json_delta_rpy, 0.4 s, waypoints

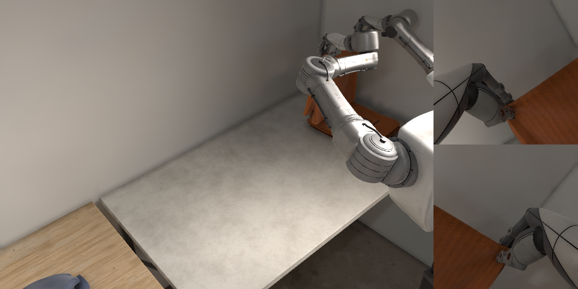R 884 -289 381, 48 17 -86, 82 28 51, 3, tips 16 37 135, 26 55 136, 6 57 137, -11 52 131. L 814 -86 381, 48 16 -86, -82 -28 -51, 2, tips 16 -35 135, 26 -52 135, 9 -55 137, -11 -52 132. Base. Camera -607 866 1195, 77 -24 -60, -35 -93 -8

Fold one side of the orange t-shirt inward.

{"right": {"position": {"x": -9.6, "y": 40.5, "z": 26.0}, "rotation": {"roll": -0.6, "pitch": 0.8, "yaw": -2.8}, "grip": 0.00, "thumb": {"thumb_x": 5.7, "thumb_y": 44.4, "thumb_z": -23.1}, "index": {"index_x": -7.7, "index_y": -26.0, "index_z": -13.4}, "middle": {"middle_x": -0.8, "middle_y": -15.9, "middle_z": -9.3}, "ring": {"ring_x": 0.1, "ring_y": 0.2, "ring_z": 0.2}}, "left": {"position": {"x": -1.5, "y": 43.2, "z": 26.3}, "rotation": {"roll": -0.1, "pitch": 0.8, "yaw": -2.6}, "grip": 0.00, "thumb": {"thumb_x": 5.9, "thumb_y": -44.2, "thumb_z": -22.2}, "index": {"index_x": -8.2, "index_y": 22.8, "index_z": -12.0}, "middle": {"middle_x": -4.6, "middle_y": 15.7, "middle_z": -8.8}, "ring": {"ring_x": 0.0, "ring_y": 0.1, "ring_z": 0.0}}}
